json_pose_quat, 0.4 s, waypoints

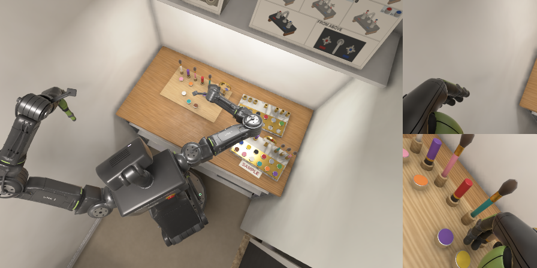R 399 -528 47, 0 0 -100, 82 -57 0, 41, tips 15 19 124, 23 75 125, 6 75 125, -10 40 66, -22 39 59. L 401 129 535, 0 0 -100, -100 0 0, 96, tips 15 12 123, 21 -106 124, 4 -106 125, -13 -107 122, -28 -104 102. Base. Camera -180 -152 1304, 28 -15 -95, -48 -88 0
{"right": {"position": [0.399, -0.528, 0.047], "rotation": [0.000, -0.887, -0.462, 0.002], "gripper": 0.041, "thumb": [0.015, 0.019, 0.124], "index": [0.023, 0.075, 0.125], "middle": [0.006, 0.075, 0.125], "ring": [-0.010, 0.040, 0.066], "little": [-0.022, 0.039, 0.059]}, "left": {"position": [0.401, 0.129, 0.535], "rotation": [0.002, 0.706, -0.708, 0.001], "gripper": 0.096, "thumb": [0.015, 0.012, 0.123], "index": [0.021, -0.106, 0.124], "middle": [0.004, -0.106, 0.125], "ring": [-0.013, -0.107, 0.122], "little": [-0.028, -0.104, 0.102]}, "base": [0.000, 0.000, 0.000]}

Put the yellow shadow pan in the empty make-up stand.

{"right": {"position": [0.400, -0.530, 0.031], "rotation": [0.002, -0.889, -0.458, 0.001], "gripper": 0.042, "thumb": [0.015, 0.018, 0.124], "little": [-0.022, 0.040, 0.059]}, "left": {"position": [0.401, 0.128, 0.535], "rotation": [0.000, 0.707, -0.707, 0.000]}, "base": [0.000, 0.000, 0.001]}
